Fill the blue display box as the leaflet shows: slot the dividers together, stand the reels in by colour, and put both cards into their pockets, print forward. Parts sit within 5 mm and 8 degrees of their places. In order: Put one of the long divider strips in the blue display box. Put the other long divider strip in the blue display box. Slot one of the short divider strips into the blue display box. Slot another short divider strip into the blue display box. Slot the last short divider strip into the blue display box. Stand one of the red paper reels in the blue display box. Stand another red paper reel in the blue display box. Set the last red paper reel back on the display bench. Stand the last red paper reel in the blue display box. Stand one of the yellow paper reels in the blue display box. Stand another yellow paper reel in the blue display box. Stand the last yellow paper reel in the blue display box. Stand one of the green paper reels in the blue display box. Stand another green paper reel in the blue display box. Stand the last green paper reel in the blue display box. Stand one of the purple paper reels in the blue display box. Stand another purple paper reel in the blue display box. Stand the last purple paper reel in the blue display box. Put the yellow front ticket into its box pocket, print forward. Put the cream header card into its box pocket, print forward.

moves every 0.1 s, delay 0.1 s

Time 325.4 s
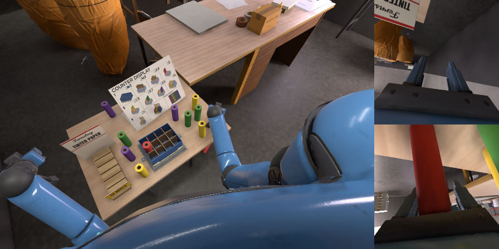C560 R550705398523573565406499535070e546653281 L355646302438560551436500423047e443655230

R497500501500494500500
R497500501500493500500
R497500501500493500500
R497500501500494500500
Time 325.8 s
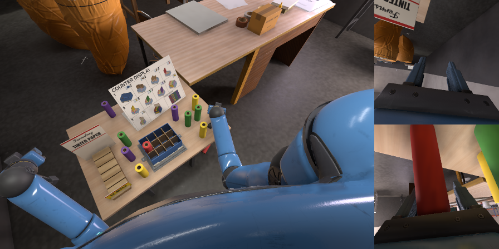C560 R549705399516573567403499525070e546654280 L355646302438560551436500423047e443655230

R497500501500495500500
R497499500500495500500
R499492500
R500483500
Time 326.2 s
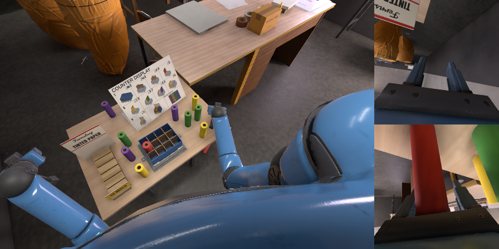C560 R547705399511573568401499516070e547654280 L355646302438560551436500423047e443655230

R500473500
R499468499499499500493
R498472493496496500500
R498480485492493499500
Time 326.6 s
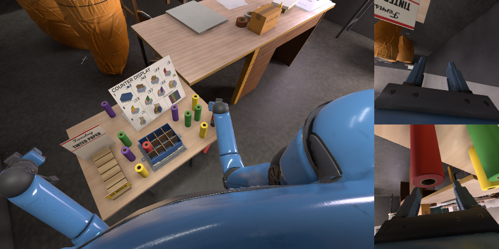C560 R547694399510573567401499515070e547654279 L355646302438560551436500423047e443655230

R497488479488491499500
R497493477486490500500
R497494476486489500500
R497495477486489499500
